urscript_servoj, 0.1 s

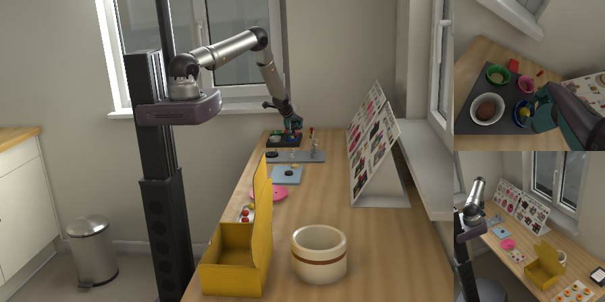R joints -52 79 12 70 4 -5 -24, 345 572 50, 0 0 -100, 33 94 0, 7, tips 15 31 125, 15 62 126, 7 44 68, -10 41 61, -21 40 55. Torso joints 911. Base. Camera 692 -1524 719, -30 90 -32, 96 28 -10
servoj([-0.9162, 1.3833, 0.2173, 1.2216, 0.0688, -0.0791, -0.4184])
rq_move(235)
set_thumb([0.015, 0.031, 0.125])
set_index([0.015, 0.062, 0.126])
set_middle([0.007, 0.044, 0.068])
set_ring([-0.010, 0.041, 0.061])
set_little([-0.021, 0.040, 0.055])
set_torso([0.911])
set_base([0.000, 0.000, 0.0000])

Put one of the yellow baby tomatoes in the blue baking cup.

rq_move(230)
set_thumb([0.015, 0.029, 0.125])
set_index([0.015, 0.064, 0.126])
set_middle([0.006, 0.044, 0.069])
